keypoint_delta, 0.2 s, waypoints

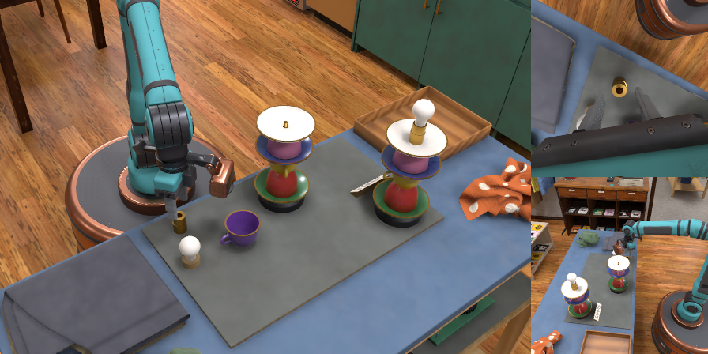R -171 933 930, 0 100 1, 26 -1 97, 52. Camera 1022, 2 67 74, 100 -3 0

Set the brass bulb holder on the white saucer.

R501529500499500499499501499
